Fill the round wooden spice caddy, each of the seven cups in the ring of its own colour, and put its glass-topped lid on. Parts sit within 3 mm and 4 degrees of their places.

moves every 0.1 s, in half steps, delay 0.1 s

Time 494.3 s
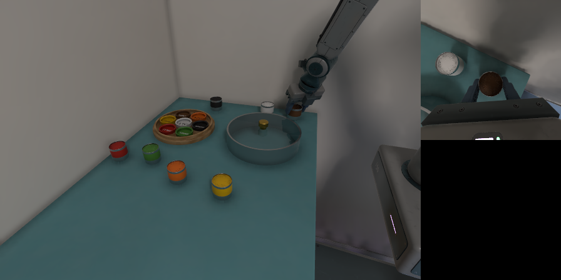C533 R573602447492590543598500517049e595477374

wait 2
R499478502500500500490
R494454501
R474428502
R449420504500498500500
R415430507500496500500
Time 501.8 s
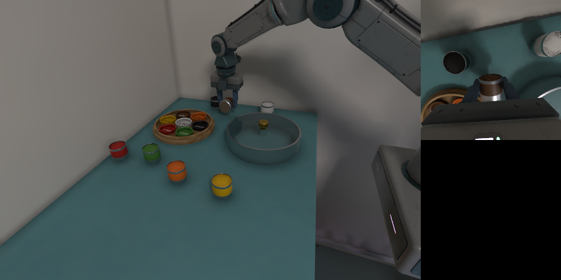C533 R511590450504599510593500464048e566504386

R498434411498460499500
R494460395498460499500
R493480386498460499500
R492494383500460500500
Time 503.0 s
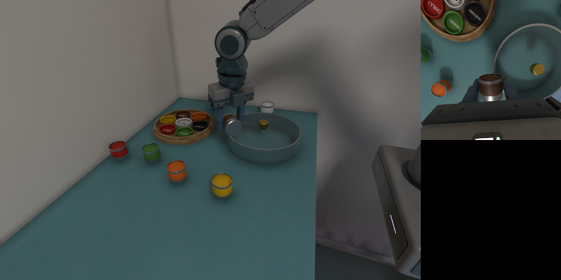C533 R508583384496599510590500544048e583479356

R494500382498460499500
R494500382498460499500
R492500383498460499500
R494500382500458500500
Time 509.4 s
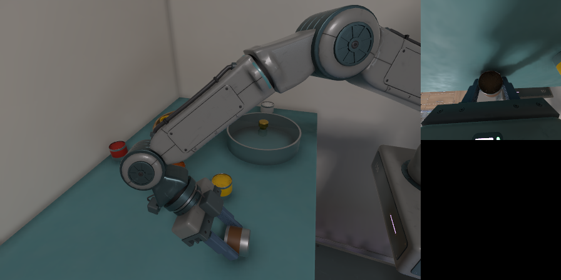C533 R507601314564575484524500597048e546520344

R493428522504502515500
R487420544507502524500
R478426575512504532500
R471450599514504533500
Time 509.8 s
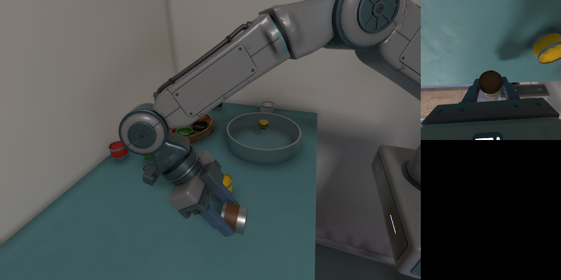C533 R505588322552584487526499597048e554506347

R467476616514504533500
R465490622512502535500
R465500622512502535500
R464500621514502536500
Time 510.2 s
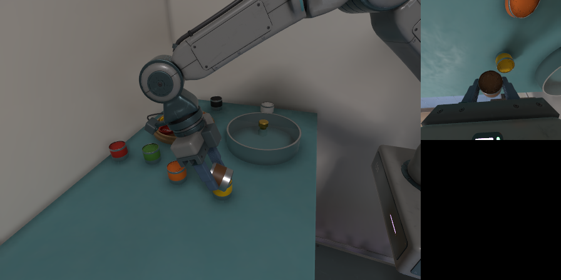C533 R498585345530595493528498596048e562497354

R465502622514504536500
R465500622514504536500
R465500622512504535500
R463500622512502535500
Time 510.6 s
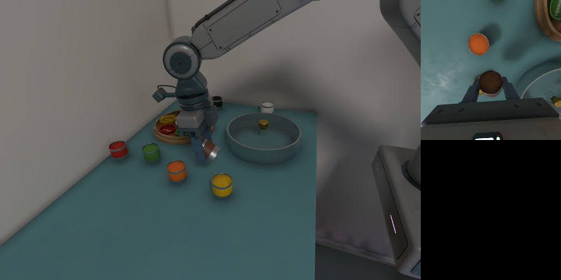C533 R490586370506600502532497595048e567492361

R465500622512502535500
R465498622514504536500
R465496622514504536500
R464496621514504536500
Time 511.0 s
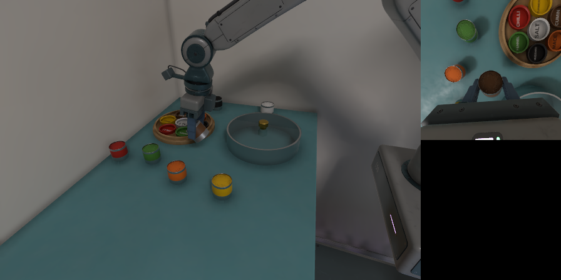C533 R482586394481598510535497594048e571491369

R465496622512504535500
R465498622512504535500
R465496622512504535500
R465496622514502536500
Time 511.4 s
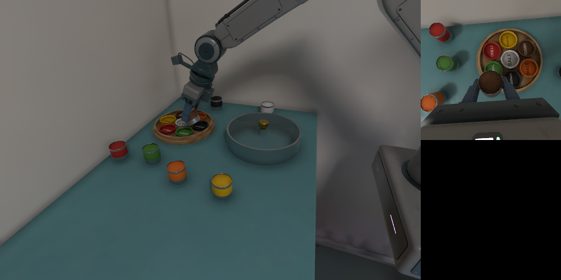C533 R475585419459589519538498593048e572493378

R465498619514502536500
R465500619512504535500
R467512613511504534500
R471522603510502531500
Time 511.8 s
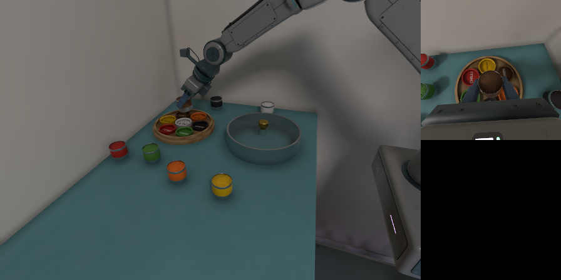C533 R468585443439575527540499592048e573500392

R479532573507502522500
R487534540504502512500
R493524510
R499510502
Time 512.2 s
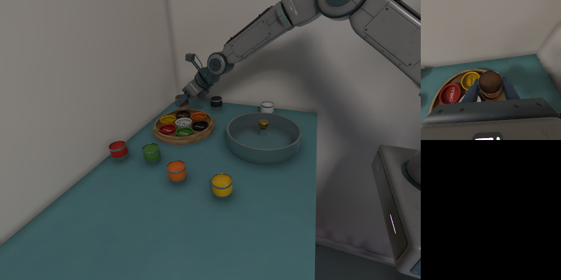C533 R465591453432567531541500591048e573508401

hold
hold
hold
R497520498
R495538494
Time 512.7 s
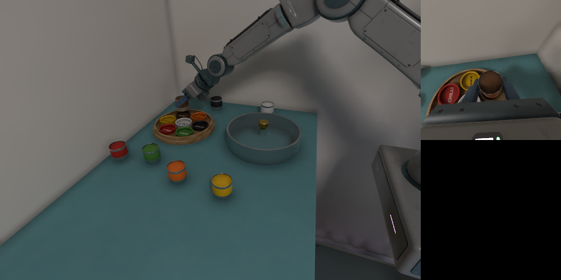C533 R465593453432567530541500591048e572508401

R495544494
R498528496
R501514498
hold
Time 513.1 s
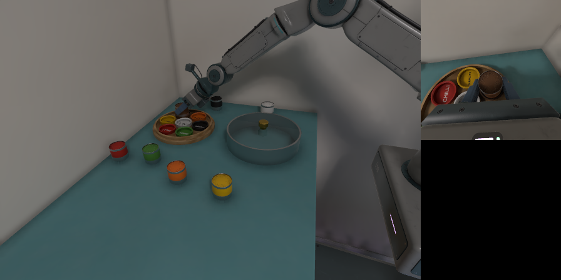C533 R464599453432567531541500591048e570511402

hold
R500502500500500500510
R500502500500500500509
hold
hold
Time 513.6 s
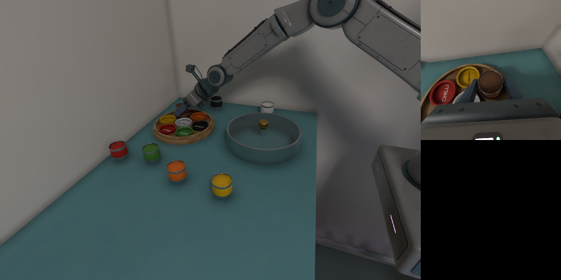C533 R464599453432567531541500591057e570512402

R500494500
R500480500
R500460500
R501438496
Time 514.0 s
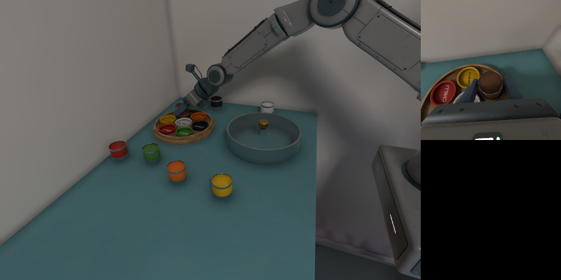C533 R464597453432567531541500591057e571510401

R503426488500498500515
R513436460499492497500
R523456431499488494500
R533478406499486494500
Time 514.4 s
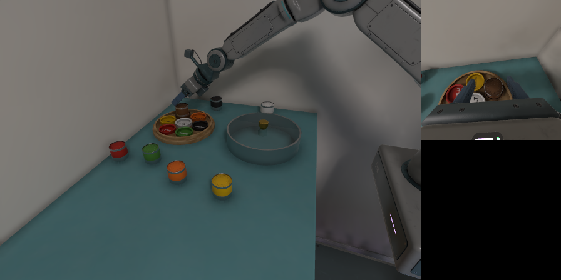C533 R466584447432568528538500592072e576500397

R534494393499484494500
R537506389498482492500
R535510388498482492500
R536510387498482492500
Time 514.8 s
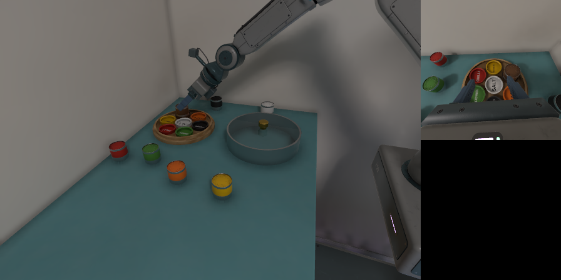C533 R473583426432571520528499596072e582490389

R538510388497484493500
R538512391497484493500
R537512389498482492500
R537512389498482492500
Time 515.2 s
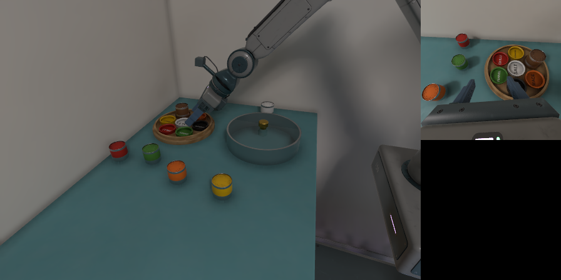C533 R481585404434574512516499599072e586484381

R537510389498482492500
R537512389497482493500
R538512388499482494500
R537512389500484493500
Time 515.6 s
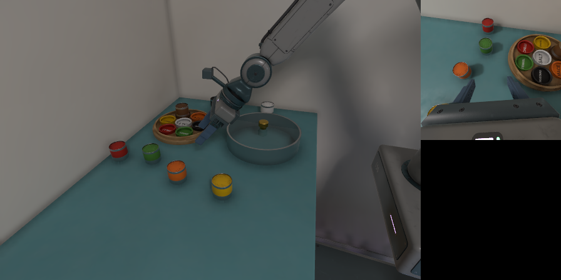C533 R489587381437577503503499600072e589479373

R537510389498484492500
R536510394497484493500
R534510404499486494500
R526506423499490497500
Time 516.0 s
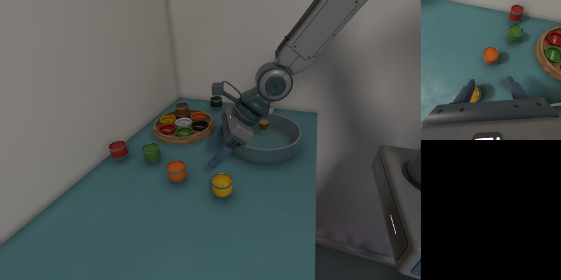C533 R497590360440580496492500600072e590476363

R517504446499494497500
R510504475
hold
hold
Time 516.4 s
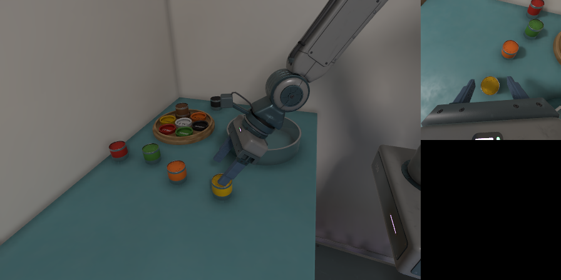C533 R500590350442581493489500599072e591475359

hold
R500528500
R499556497
R499564497
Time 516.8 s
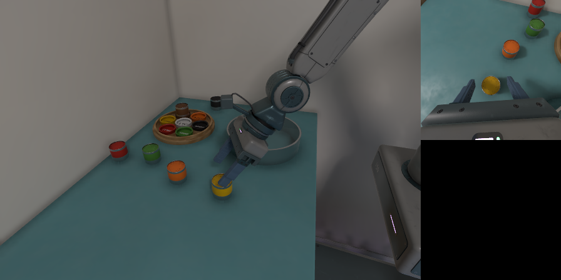C533 R500594350442581493489500599072e587478360

R501546498
R502522501
hold
hold
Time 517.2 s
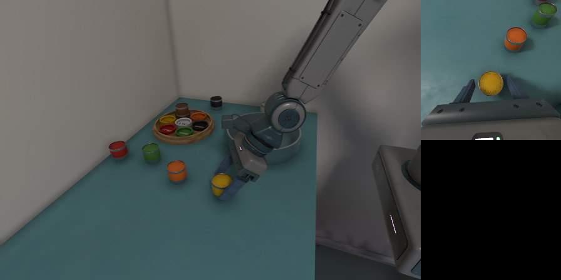C533 R500602350442581493489500599072e582480360

R500498500500500500469
hold
R500500500
hold
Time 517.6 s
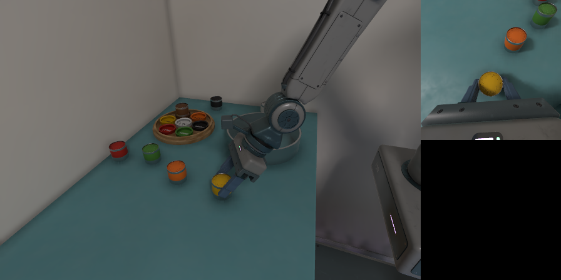C533 R500602350442581493489500599048e582480360

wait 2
R500480500500500500490
R498458503
R488432521
R479422541500498500500
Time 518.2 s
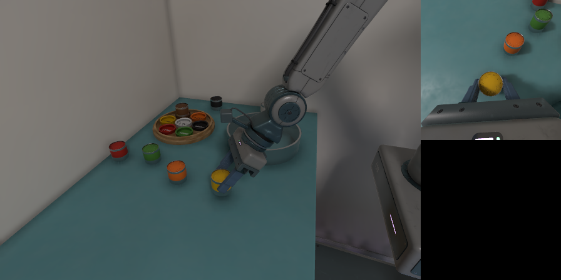C533 R499595351442581494489500599048e587477360

R465432568500496500500
R455452588500496500500
R448478600
R445490603500496500500
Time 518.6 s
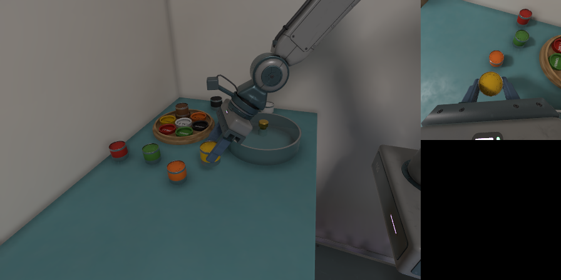C533 R490584367442581492487500599048e591479374

R447498602
R446500604499496502500
R446500604499496502500
R446500604
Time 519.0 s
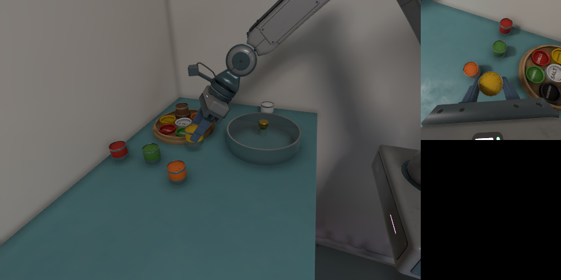C533 R479584388442581490484500599048e587488391

R446500601500496500500
R446500601
R446500604502496501500
R446500604
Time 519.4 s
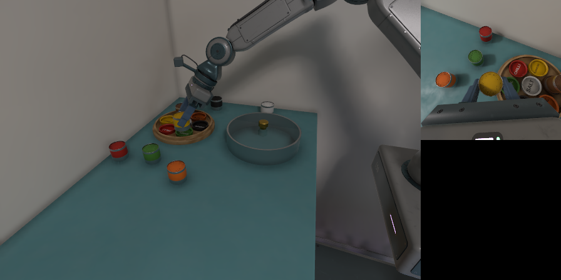C533 R468584409443581489481500598048e582501403

R445500603502498501500
R445498603500498500500
R445498598500496500500
R450498592
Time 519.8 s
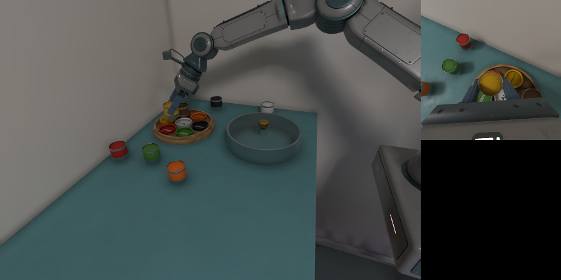C533 R457584429444582487479501598048e572518410

R459498574
R472496551501500503500
R486494527
R495496511
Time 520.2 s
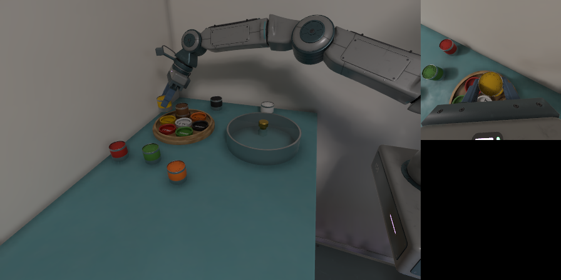C533 R451584441443581487478500598048e564534409

hold
hold
R501528503
R504554505
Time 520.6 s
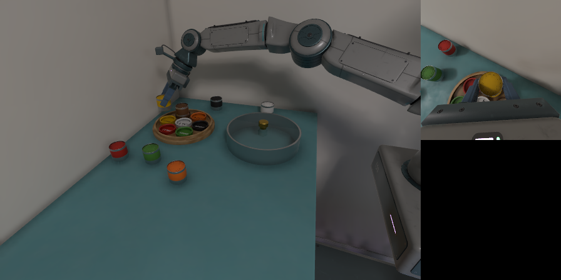C533 R451585441443581487478500598048e563534409

R502568504
R501552503
R501538498
R500526500
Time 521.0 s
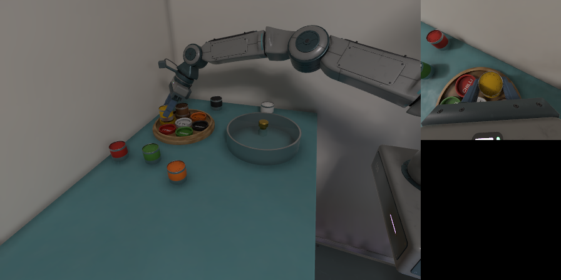C533 R451597441443581487478500598048e564538411

hold
R500504500
hold
hold
R500502500500500500510
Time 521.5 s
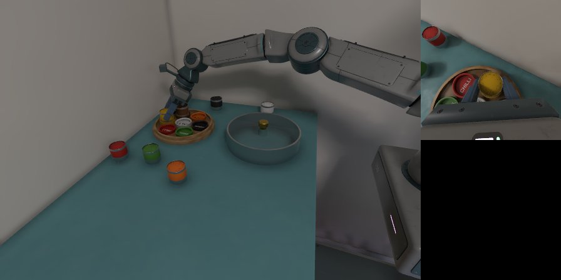C533 R451598441443581487478500598048e564539411

R500502500500500500509
hold
hold
R501488498
R501470498
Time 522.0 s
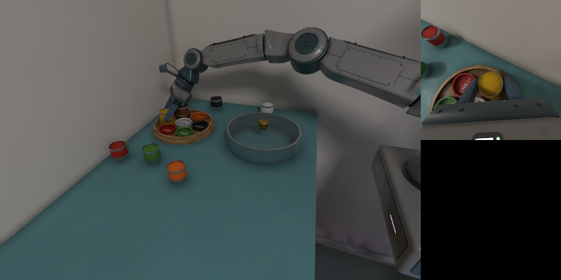C533 R451598441443581487478500598057e564539411

R498448496500502500500
R492434490
R478438468502508501515
R462450442501516503500
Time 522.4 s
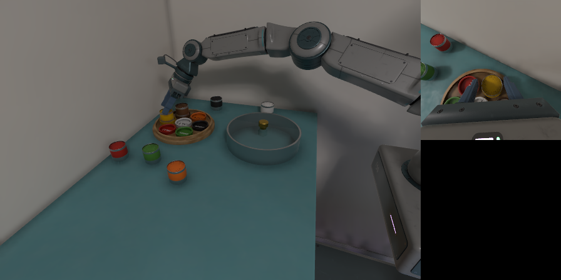C533 R450588440443581488479500598057e563533408

R449466419499522504500
R442482407499522504500e476466450
R441494406501524506500
R441498406501524506500
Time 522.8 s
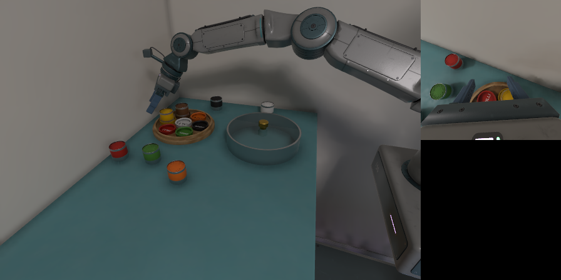C533 R440582424439579496494500600072e559525398

R441502406501524506500
R439504405501524506500
R443512410501524506500
R447522415499522504500
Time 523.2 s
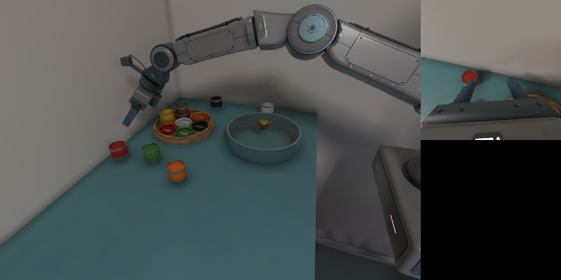C533 R428583404437577507511499599072e550525382

R457530435499516504500
R475538459501508503500
R490530483
hold
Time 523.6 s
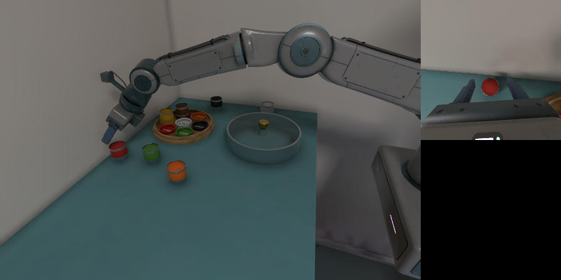C533 R421590392436576513520500598072e545531373

R498502499
hold
hold
R502530501
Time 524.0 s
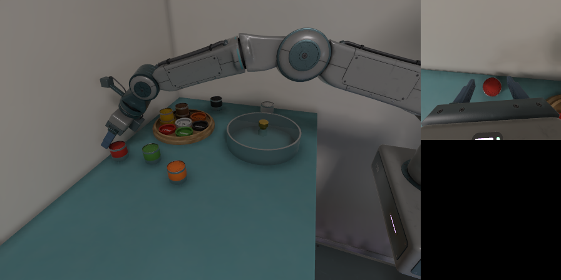C533 R421590392436576513520500598072e545532373

R502556501
R502564501
R500544500
R500520500
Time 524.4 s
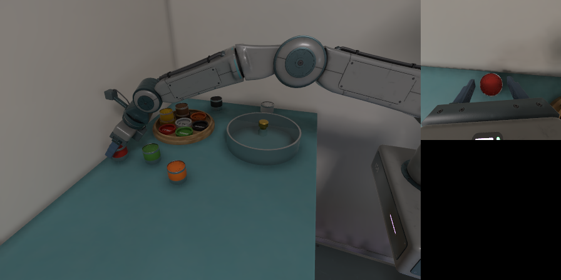C533 R421601392436576513520500598072e544535373

hold
R500500500
R502500501500502500469
R502500501
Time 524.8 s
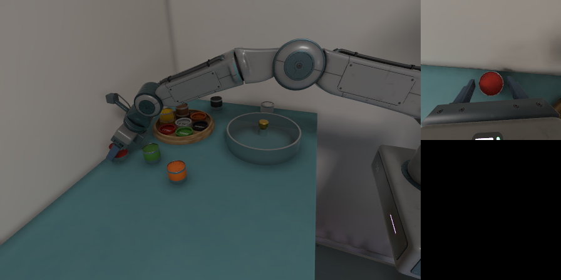C533 R421601392436576514520500598071e543536373

R500500500500500500500
hold
hold
hold
R502480501500502500490
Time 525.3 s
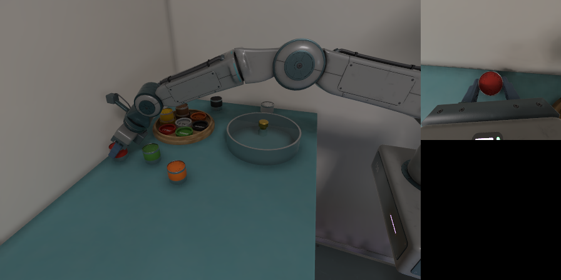C533 R421602392436576514520500598049e543536373

R505458506500506500500
R518430520500516500500
R536420536500528500500
R559430559500536500500
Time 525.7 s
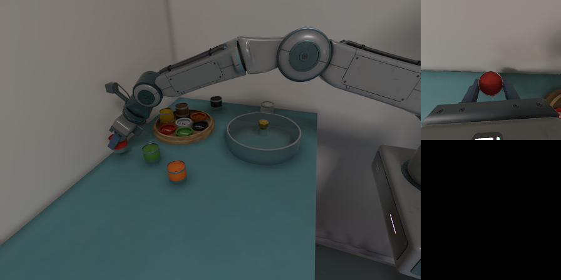C533 R424590396438576520530500595048e546527371

R576452576500540500500
R586476587500540500500
R587488589500540500500
R585496585500538500500
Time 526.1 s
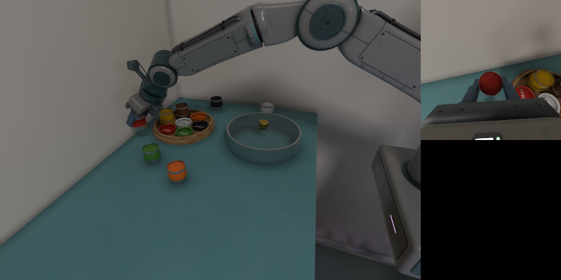C533 R442584415446575538558500582048e553512369

R580498579500534500500
R563500560501522498500
R545500540501512498500
R523500520
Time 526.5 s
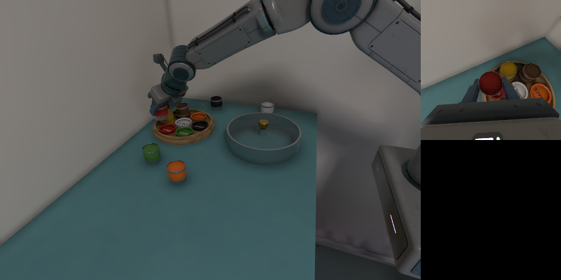C533 R453584425452575545568500573048e557506368

R507500507
hold
hold
hold
R498530496
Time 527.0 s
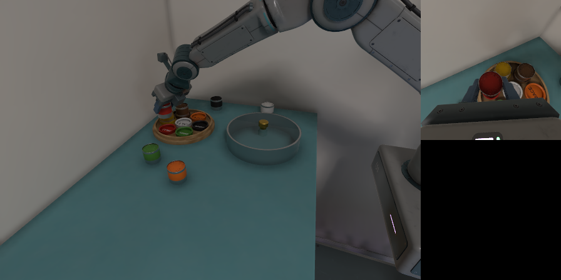C533 R454584426453576545569500573048e557506368

R496558495
R496568495
R498552499
R503536499
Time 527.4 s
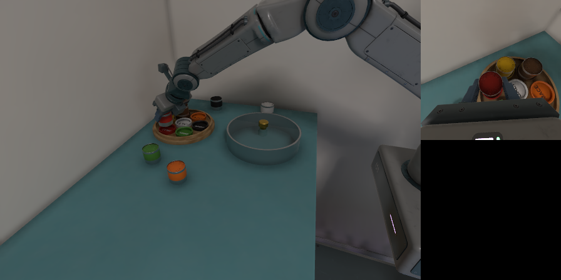C533 R453594425453576545569500573048e553511367

R502528501
hold
hold
R500502500
